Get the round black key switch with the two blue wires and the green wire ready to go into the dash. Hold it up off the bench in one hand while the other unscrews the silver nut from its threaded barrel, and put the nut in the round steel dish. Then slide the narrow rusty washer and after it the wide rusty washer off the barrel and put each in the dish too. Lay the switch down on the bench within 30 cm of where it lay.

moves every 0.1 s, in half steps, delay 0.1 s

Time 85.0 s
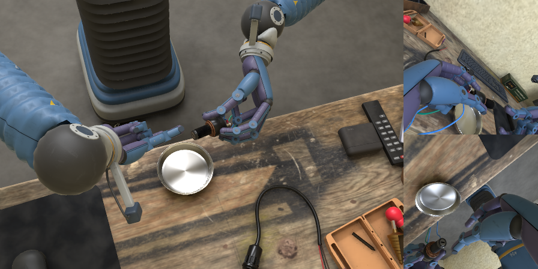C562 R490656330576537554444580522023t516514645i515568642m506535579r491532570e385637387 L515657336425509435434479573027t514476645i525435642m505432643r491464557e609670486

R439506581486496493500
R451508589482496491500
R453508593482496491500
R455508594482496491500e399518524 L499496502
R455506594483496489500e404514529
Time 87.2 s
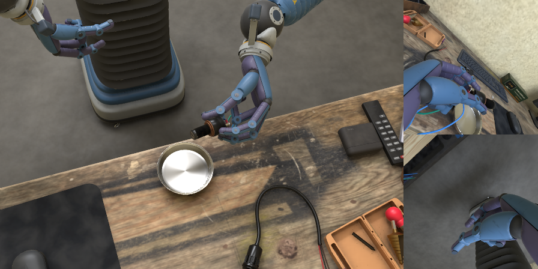C562 R457664389581541543463591483023t516514645i515568642m506535579r491532570e309648408 L515657336425509435434479573027t514476645i525435642m505432643r491464557e609670486

hold
hold
R499498502 L499494502t502467497i497515495
R499500502e505516496
R502506501e508530493
R502512501e511540492 L501496503e501508494
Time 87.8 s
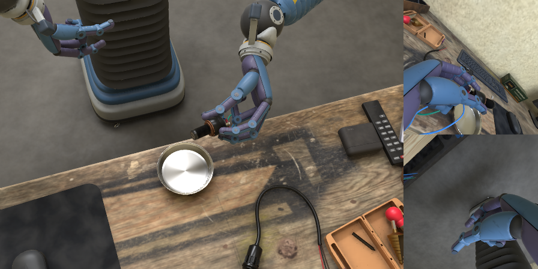C562 R457664389581541543463591483023t516514645i515568642m506535579r491532570e310648408 L515657336425509435434479573027t514476646i524435642m505432643r491464557e609670486

R501512503e509540491 Le501506494
R500518504e509548491 Le502512492
R501520503e510552489 Le501514489
R502524501e510556489 L501494503e501518489
R502528501e511558488 L501492503e502520488
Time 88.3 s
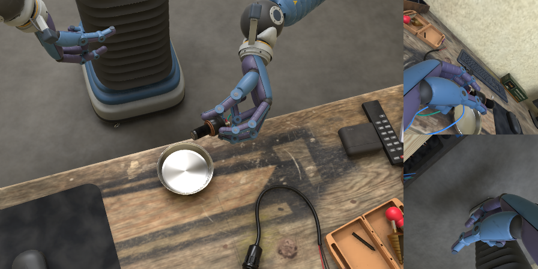C562 R457669389581541542463591483023t516514645i515568642m506535579r491532570e311660406 L515657336425509435434479573027t514476646i524436642m505432643r491464557e610672485

R501530503e511560488 Le502520488
R501534503e511566488 L501492503e503524486
R499534502e511566488 L501488503e503524486
R499538502e511570488 Le503526486
R501538503e511570488 Le503528486
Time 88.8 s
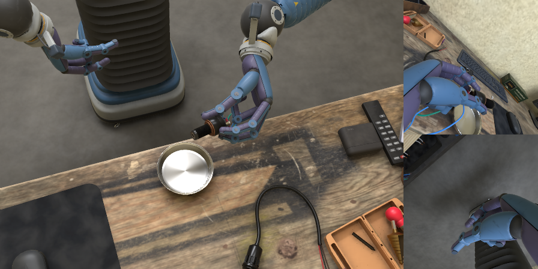C562 R457680389581541542463591483023t516514645i515568642m506535579r491532570e313676403 L515657336425509435434479573027t514476646i524436642m505432643r491464557e611677482

R501540503502498501500e511568488 Le502528483
R501542503e511570488 Le502530483
R501542503e508572489 Lt501467495e502530483
R501540503e508570489 Le502530483
R499534502e509566487 Le502530483
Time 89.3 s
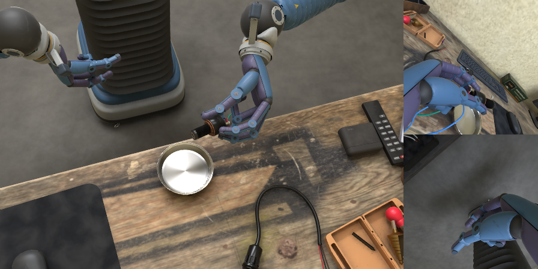C562 R458692389580541543462591483023t516514645i515568642m506535579r491532570e315694401 L515657336425509435434479573027t513476646i524436642m505432643r491464557e612684479

R501534503e509568487 Le500532482
R501534503e511566488 Lt504467496m501523489e500532482
R501532503e511562488 Le500530482
R501530503e509562487 L500494504e500530482
R501530503e512566486 Le501532480
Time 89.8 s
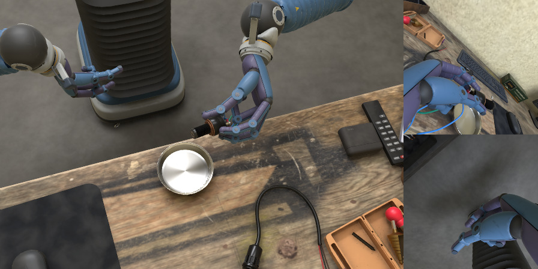C562 R457702389580541543462591483023t516514645i515568642m506535579r491532570e317710397 L515656336425509435434480573028t513476645i524436642m506431643r491464557e613691475

R499528502e513564484 L499498502e500532479
R499524502e513564484 Le500532479
R501522503498500499500e515560485 Le499530481
R501518503e514552487 L501496503e499526484
R501514503e510542489 Le498522486
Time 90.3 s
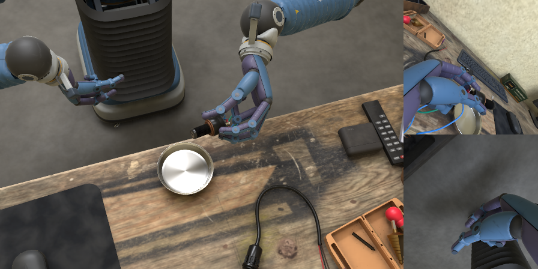C562 R457711389580541543462591483023t516514645i515568642m506535579r491532570e320726393 L515657336425509435434479573028t513476645i524436643m506431643r491464557e613698471

R501512503e511536492 L499500502
R501506503e510530494
Re508526497 L502500501
L502502501
Re504514500 Lt505467497
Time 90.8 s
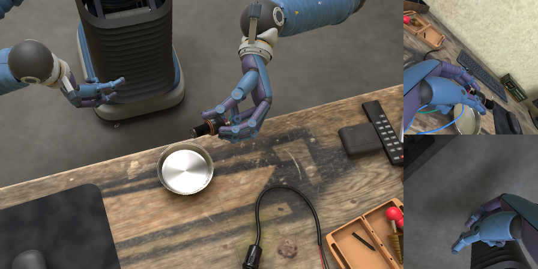C562 R457713389580541543463591483023t516514645i515568642m506535579r491532570e322733391 L515657336425509435434480573028t513476645i524436643m506431643r491464557e613701469

hold
hold
R499498502
L501496503
hold
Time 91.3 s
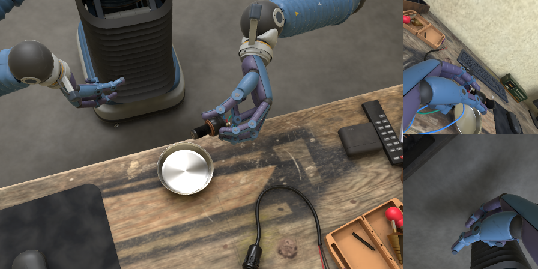C562 R457713389580541543463591483023t516514645i515568642m506535579r491532570e323734391 L515657336425509435434480573027t514476645i524435643m506432643r491464557e613702469

hold
hold
hold
R498510504506506501500m501499501
R493524505512512502500t499504500i500496500
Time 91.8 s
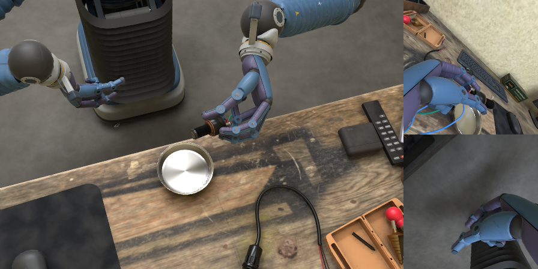C562 R457714389581541543463591483023t516514645i515568642m506535579r491532570e323734391 L515657336425509435434480573027t514476645i524435643m506432643r491464557e613702469

R487540507520516506500 L499498502
R483550507525520509500i500496500
R483556507528524508500t498504500i500496500
R484556510528524508500t498504500i500496500
R484556510528524508500t498504500
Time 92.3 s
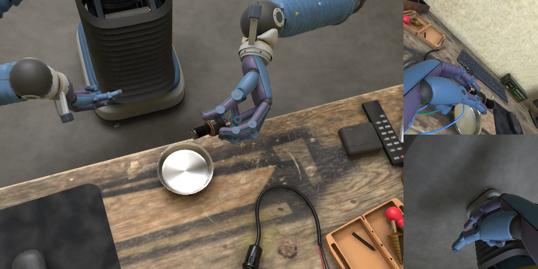C562 R454726390586537536457590510017t517517645i515562642m507536579r491532570e316739397 L515657336425509435434479573027t514476645i524435643m506432643r491464557e613702469

R485556508528524508500t498504500
R483556507529524509500t498504500
R483554507528524510500t498504500
R484554510527524509500
R485556510528524508500t498504499
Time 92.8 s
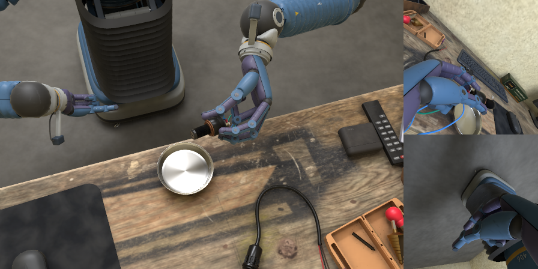C562 R450742391590536525456579543014t517519645i515560642m507536579r491532570e307744405 L515657336425509435434479573027t514476645i524435643m506432643r491464557e613702469

R485556508528524508500t498503500i500497499r500500499
R485554508528524508500t498500500i500499500r500500501e474510527 Lt502467496
R484552510528522510500t498503500r500500501e475506525
R485552510528522510500t498505500i500498500m500498500r500500499
R487550511527522512500m500498497r500500496
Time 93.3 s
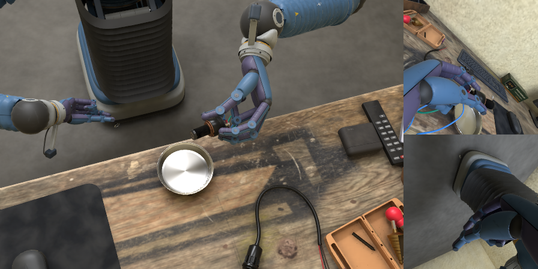C562 R446756393591538516462563568014t517519645i515559642m507536579r491532571e299747414 L515658336425509435434479573028t514476645i524435643m506431643r491464557e613702468

R488550514527522514500t498502500i500501501m500498502r500499500
R488550514527522517500i499500500m500498502r500500501
R488548514527520517500t499502499i500502500m500499501r500500502
R488548514528520515500i500501500m500499501
R490548515527522514500
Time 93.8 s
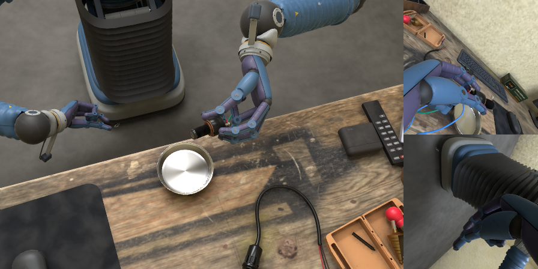C562 R442773396588548508473535590011t516521644i515559642m506536579r491531570e294749419 L514657336425509435434479573028t513476645i524435643m506431643r491464557e613702468

R490550515527522514500t498501500
R489548512528520515500
R489548512527520517500
R489548512526522516500t499500499m500499501
R488548514527522514500
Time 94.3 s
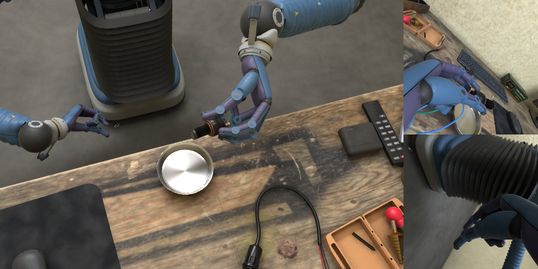C562 R439786398582557505488510599011t516522645i515560642m506536579r491531570e291751424 L515657336425509435434479573028t513476645i524436643m506431643r491464557e613702468

R488550514528520515500m500499502
R491550513528520515500
R491548513527520517500e496508507
R490548515527520517500 Lt504467497
R492546516527520517500
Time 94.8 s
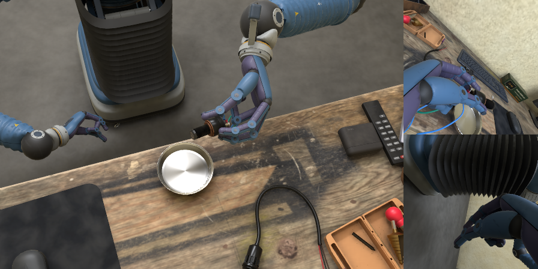C562 R435801402574567505508484598009t516524644i515560642m506536580r491531570e289753428 L514657336425509435434479573028t513476645i524436643m506431643r491464557e613702468

R492548519526520518500
R492546519526520518500
R492548520526518518500
R493548521526518518500
R494546520526518518500
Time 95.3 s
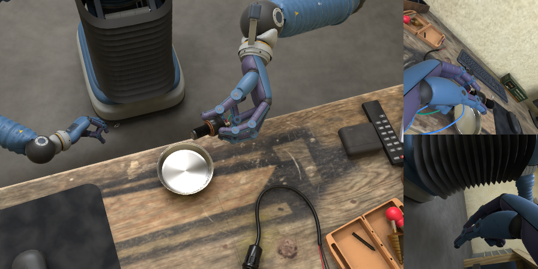C562 R432817407562577512532461586009t516524644i515560642m506536580r491531570e288756430 L514657336425509435434479573027t514476646i524436643m506432643r491464557e613702468

R492548519527518517500
R492548520527518517500m500499502
R492548520526520518500
R492548519526520518500
R492548519526518518500
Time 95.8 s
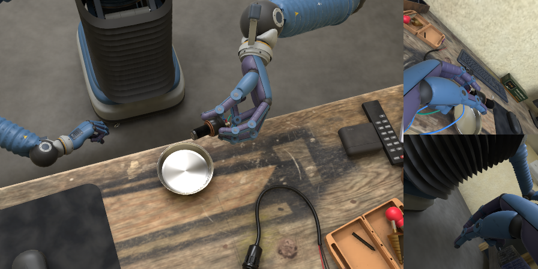C562 R429831413552582523553448567008t516524644i515560642m506535581r491531570e289759433 L514657336425509435434479573027t514476646i524436643m506432643r491464557e613702468

R492550519528518519500
R492550519528518519500t499498498
R492548520526518518500
R492548520526518518500
R493550521526520518500
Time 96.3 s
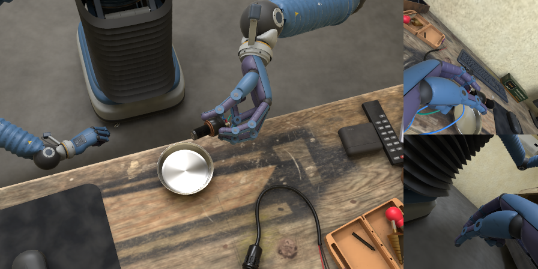C562 R427845419542583537572445541005t517527644i515560642m506535581r491531570e290764434 L514657336425509435434479573027t514476646i524436643m506432643r491464557e613702468

R493548521525518517500
R495528513514510512500
hold
hold
R501496503
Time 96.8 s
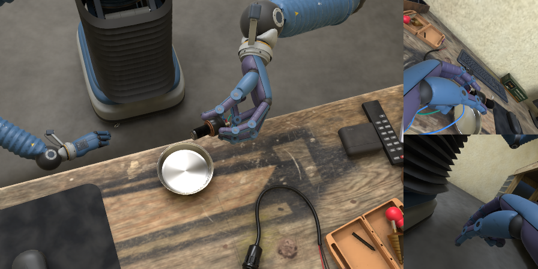C562 R425853422538581545581448526005t517528644i515560642m506535582r491531570e291767436 L514657336425509435434480573027t514476646i524436643m506432643r491464557e613702468

R500500504502502501500
R496518512511508508500e506506497
R494540520521514516500
R494550524526518520500
R493552526526518520500
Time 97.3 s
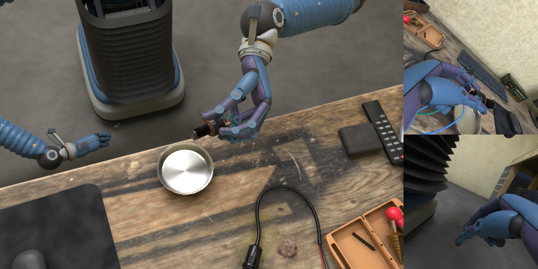C562 R424859426535579551587452514005t517528644i515560642m506535582r491531570e291767436 L515657336425509435434479573027t514476646i524436643m506432643r491464557e613702468

R493550526526518518500
R493550526526518518500
R493552526526520520500
R491552525526518520500
R491552525526518520500
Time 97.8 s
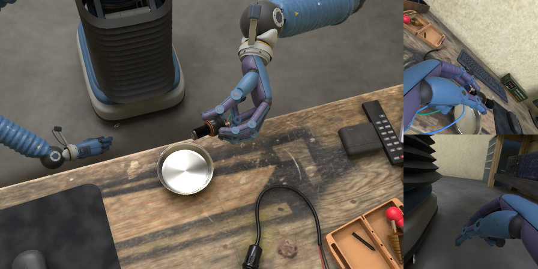C562 R422874433532570564594469488005t517528644i515560642m506535582r491531570e294773437 L514657336425509435434479573027t514476646i524436643m506432643r491464557e613702468

R491552525526518520500
R491550525524518519500
R491546525522516518500
R494540520521514516500
R496530516518512514500
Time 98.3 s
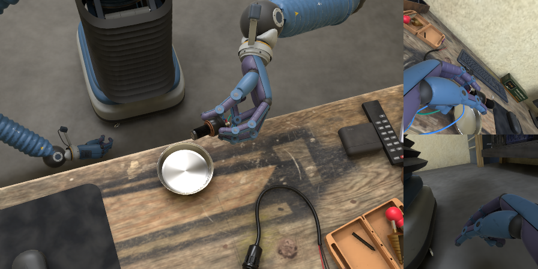C562 R420886440531560573595488470005t517528644i515560642m506535582r491531570e297778439 L514657336425509435434479573027t514476646i524436643m506432643r491464557e613702468

R495522513511510510500
R497514510508506506500
R497508505
hold
hold
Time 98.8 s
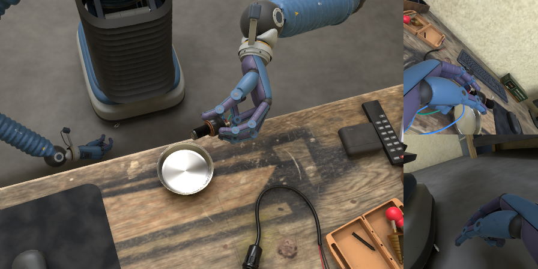C562 R419892443532554578592500462005t517528644i515560642m506535582r491531570e298781439 L515657336425509435434479573027t514476646i524436643m506432643r491464557e613702468

R502496501
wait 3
R501496498
hold
hold
R500498500
hold
R500500504
R499506515500502500500
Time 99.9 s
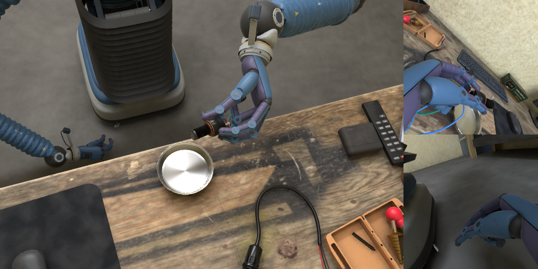C562 R419892442532554578593500462005t517528644i515560642m506535582r491531570e299781439 L515657336425509435434479573027t514476646i524436643m506432643r491464557e613702468

R499514527
R500522538499502502500
R502526544499504502500
R501528546
R502528544500502500500
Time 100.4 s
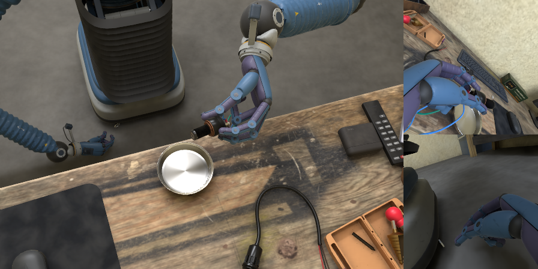C562 R419898450533555577592500460005t517528644i515560642m506535582r491531570e299784443 L515657336425509435434479573027t514476646i524436643m506432643r491464557e613702468

R503526538500502500500
R502516526
hold
R500498500
hold
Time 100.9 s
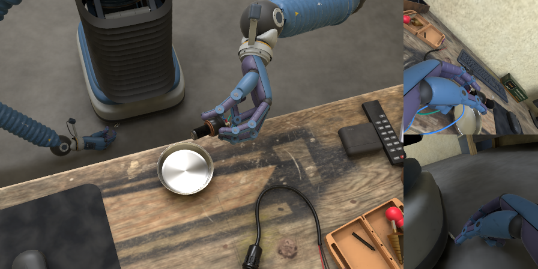C562 R420903458534554577591500459005t517528644i515560642m506535582r491531570e299788447 L515657336425509435434479573027t514476646i524436643m506432643r491464557e613702468

hold
R501500498
R503504499500498500500
R505506498500496500500
R507506499501496498500
R507508499503496499500
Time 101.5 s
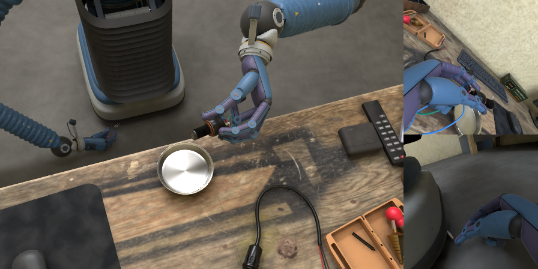C562 R420905458533554577592500460005t517528644i515560642m506535582r491531570e301789447 L515657336425509435434479573027t514476646i524436643m506432643r491464557e613702468

R504508500 Lm499522490
R505506498500496500500
R504506500500496500500
R506508501501496498500
R505508503
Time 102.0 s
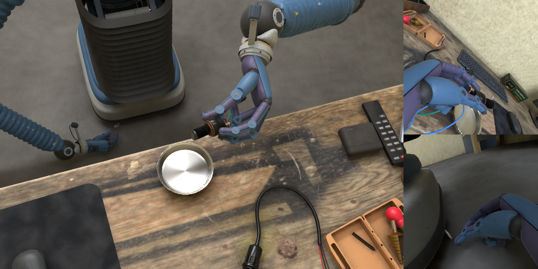C562 R422907458531553579593500463005t517528644i515560642m506535582r491531570e304792445 L515657336425509435434479573027t514476646i524435643m505432643r491464557e613702468

R506506505500498500500
R504506505
R503506506
R503504508
R502500510
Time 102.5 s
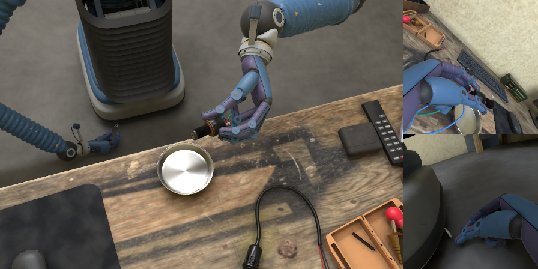C562 R423910459530552580594500465005t517528644i515560642m506535582r491531570e307794446 L515657336425509435434479573027t514476646i524435643m505432643r491464557e613702468

R503500511
R502500513
R502500513
R501498512 Lt502468496
R503498511
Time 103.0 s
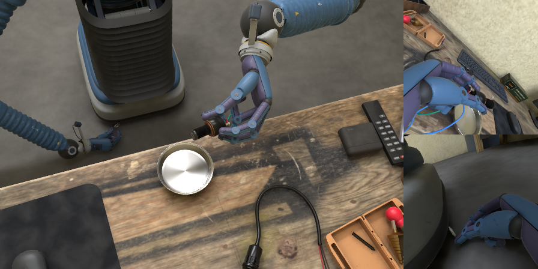C562 R424911462530552580594500465005t517528644i515560642m506535582r491531570e307795447 L515657336425509435434479573027t514476646i524435643m505432643r491464557e613702468

R503498511
R503498508r500500501
hold
R500498500
Rt499495499
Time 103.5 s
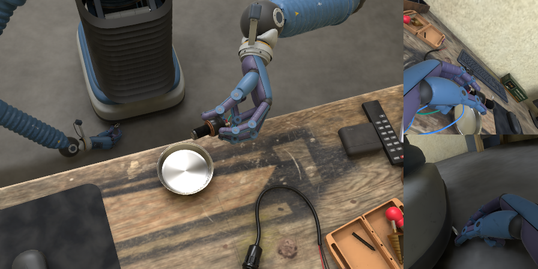C562 R424911464530553579594500465005t517527644i515560642m506535582r491531571e307795447 L515657336425509435434479573027t513476645i524436643m505432643r491464557e613702468

hold
Rr500501500
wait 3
R500498500503498499500e504512514
Re501520532
Rr501500501e498522542
R502498501e498524546
Re499524549
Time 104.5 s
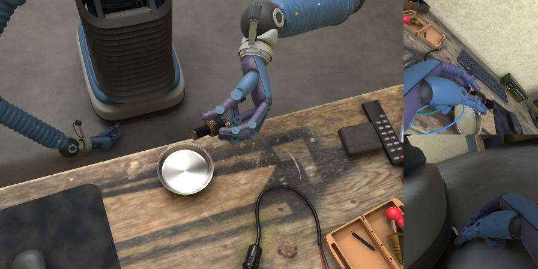C562 R424911464530552580594500465006t517527644i515560642m506535582r491532570e306797453 L515657336425509435434479573027t513476645i524436643m505432643r491464557e613702468

Re503524551
Re504524552
Re506526553
Rr499500500e508528554
Re511528556
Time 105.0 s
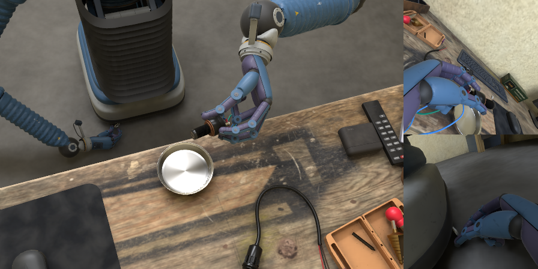C562 R424911464530552580594500465006t517527644i515560642m506535582r492531571e305803466 L515657336425509435434480573027t513476645i524436643m505432643r491464557e613702468

Re515528558
Re517528558
R500498500e519528559
Re523528559
Re527528560
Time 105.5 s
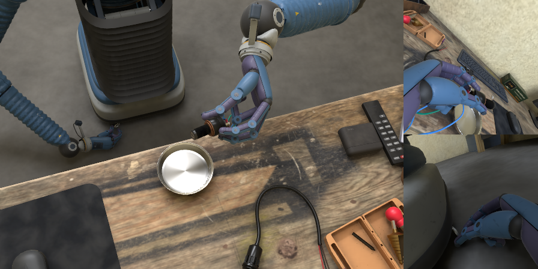C562 R424911464530552580594500465006t517527644i515560642m506535582r491531571e308810482 L515657336425509435434479573027t513476645i524436643m505432643r491464557e613702468

Re529528561
Re534528561
Re538528561
Rr501500499e543528561
R502498501e545528560
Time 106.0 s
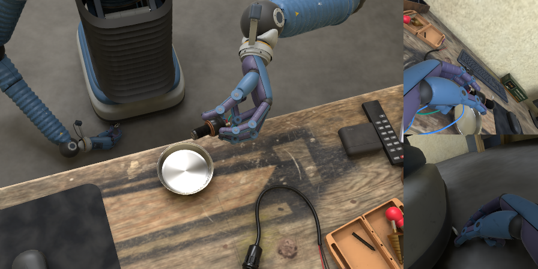C562 R424911464530552580594500465006t517527644i515560642m506535582r491531571e315817499 L515657336425509435434479573027t513476645i524436643m505432643r491464557e613702468

Re549526557
Re554526556
Re560526554
Re563524551
Re565522548
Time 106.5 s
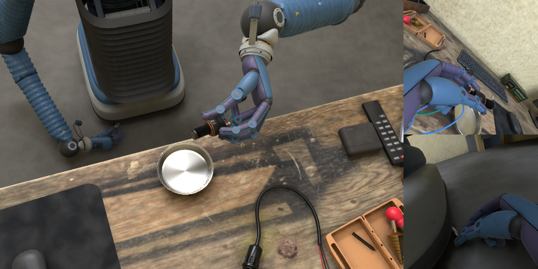C562 R424911464530552580594500465006t517527644i515560642m506535582r492531570e328823515 L515657336425509435434479573027t513476645i524436643m505432643r491464557e613702468

Re566520542
R499500502499498497500r500500501e548514525
R500500504499498493500
R500498504501496489500r499500501
R502498505501496489500
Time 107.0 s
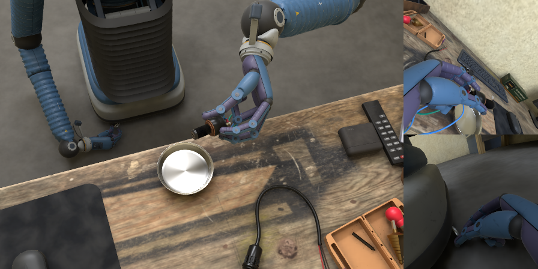C562 R424911464531552580594497465006t517527644i515560642m506535582r492531571e341827524 L515657336425509435434479573027t513476645i524436643m505432643r491464557e613702468

R504498505500498491500
R507498508
R510498507
R510498507
R506496505
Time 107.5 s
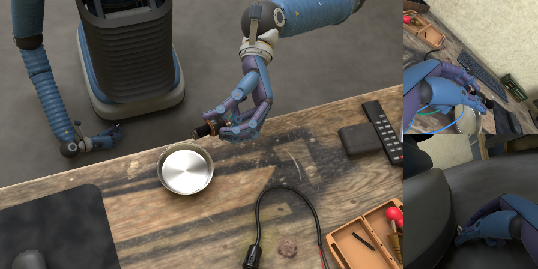C562 R425911466533549581594492467006t517527644i515560642m506535582r491531571e342828524 L515657336425509435434479573027t513476645i524436643m505432643r491464557e613702468

R504496505
hold
hold
hold
hold
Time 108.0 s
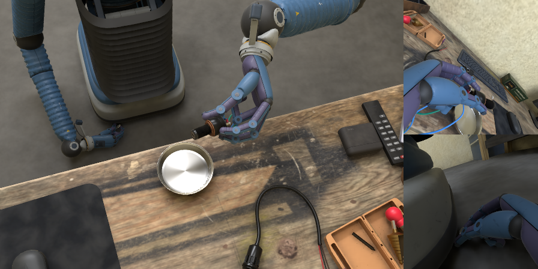C562 R426911467533549581594492467006t517527644i515560642m506535582r491531571e343828525 L515657336425509435434479573027t513476645i524436643m505432643r491464557e613702468

hold
R499500502
hold
R500498500
Rr501500499
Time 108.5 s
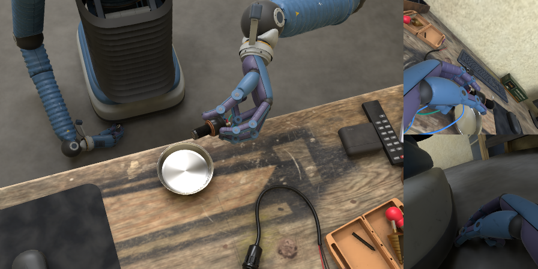C562 R426911467533549581594492467006t517527644i515560642m506535582r491531571e343828525 L515657336425509435434479573027t513476645i524436643m505432643r491464557e613702468

hold
Rt499501499i500498500
Rt499505499i500495500
Ri500495500
Rt498505499i499494500
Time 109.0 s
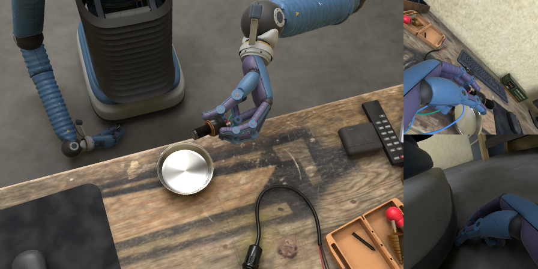C562 R426911467533549581594492467002t517530644i515558643m506535582r492531570e343828525 L515657336425509435434479573027t513476645i524436643m505432643r491464557e613702468

Rt498505499i499494500m500499499
Rt499505499i500494500
Rt498504499i500493499
Rt498500500i500496499
Rt499504500i501495498m500499498r500500499
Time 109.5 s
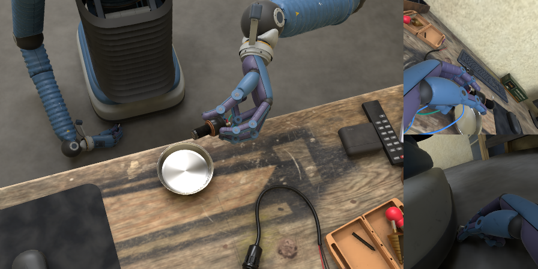C562 R426911467533549581594492467000t516537643i515550643m506535582r492531570e343828525 L515657336425509435434479573027t513476645i524436643m505432643r491464557e613702468

Rt499506499i501494497m500500496r500500496
Rt499505499i501496498
Rm501500496r500500496
Rt499505500i501495498m501500496r500501497
Rt499505500r500501497
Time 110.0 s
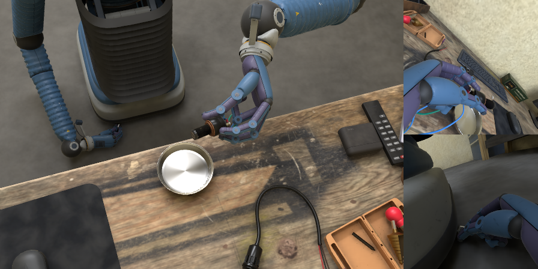C562 R426911467533549581594492467000t516537643i515549642m506535580r492531566e343828525 L515657336425509435434479573027t513476645i524436643m505432643r491464557e613702468

Rt499506500i501494498m500500496r500501497
Rr499501498
Rt499504499i500495498
R498498499m500500496
R497496489r500500501
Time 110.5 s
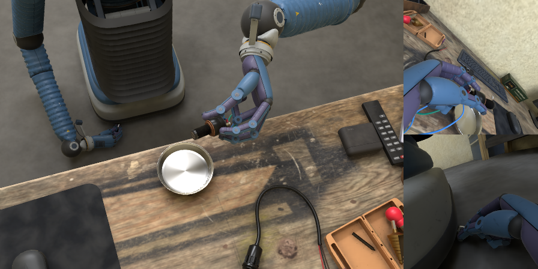C562 R426911467533549581594492467000t516538644i515549643m506535579r491533562e343828525 L515657336425509435434479573027t513476645i524436643m505432643r491464557e613702468

R494494477m500500496
R493488462m500500496
R492482451
R491472448m500500496e502506467
R490464454
